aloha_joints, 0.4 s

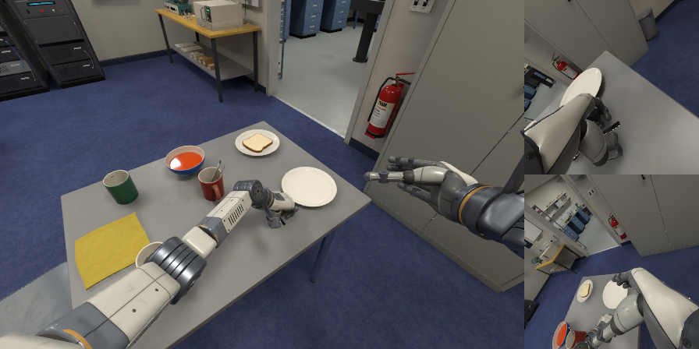R joints 35 76 -32 136 -136 51 -42, 467 -155 341, 49 80 -34, 75 -59 -30, 96, tips 15 -12 123, 21 106 124, 4 106 125, -13 107 122, -28 104 102. L joints 45 2 -31 40 48 -50 -44, 565 24 -4, 2 0 -100, -64 77 -2, 13, tips 17 -27 106, 18 -66 107, 6 -43 74, -10 -40 66, -21 -39 60. Torso joints 560. Camera 121 14 626, 71 12 -69, 17 -99 0
[0.779, 0.034, -0.533, 0.695, 0.830, -0.867, -0.766, 0.13, 0.017, -0.027, 0.106, 0.018, -0.066, 0.107, 0.006, -0.043, 0.074, -0.010, -0.040, 0.066, -0.021, -0.039, 0.060, 0.612, 1.320, -0.557, 2.370, -2.377, 0.886, -0.736, 1.00, 0.015, -0.012, 0.123, 0.021, 0.106, 0.124, 0.004, 0.106, 0.125, -0.013, 0.107, 0.122, -0.028, 0.104, 0.102, 0.560]

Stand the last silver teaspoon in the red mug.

[0.779, 0.035, -0.534, 0.697, 0.827, -0.869, -0.762, 0.06, 0.017, -0.032, 0.106, 0.018, -0.061, 0.108, 0.006, -0.044, 0.074, -0.010, -0.040, 0.066, -0.021, -0.039, 0.060, 0.613, 1.320, -0.557, 2.370, -2.376, 0.887, -0.737, 1.00, 0.015, -0.012, 0.123, 0.021, 0.106, 0.124, 0.004, 0.106, 0.125, -0.013, 0.107, 0.122, -0.028, 0.104, 0.102, 0.560]
